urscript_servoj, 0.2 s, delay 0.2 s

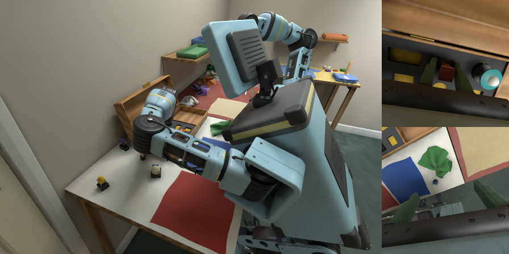R joints 34 138 44 108 148 -100 46, 347 -257 1110, 0 0 -100, 0 -100 0, 110. L joints 138 17 -95 86 86 -85 79, 605 52 834, 25 4 -97, 17 -99 1, 34. Torso joints 244. Base. Camera 60 650 1374, 44 -71 -55, -84 -54 3
servoj([0.5898, 2.4073, 0.7739, 1.8919, 2.5898, -1.7450, 0.7960]) # right
rq_move(0) # right
servoj([2.4012, 0.2929, -1.6655, 1.5045, 1.5000, -1.4893, 1.3874]) # left
rq_move(176) # left
set_torso([0.244])
set_base([0.000, 0.000, 0.0000])

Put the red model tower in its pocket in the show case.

servoj([2.4093, 0.2948, -1.6585, 1.5067, 1.5068, -1.4996, 1.3863]) # left
rq_move(162) # left
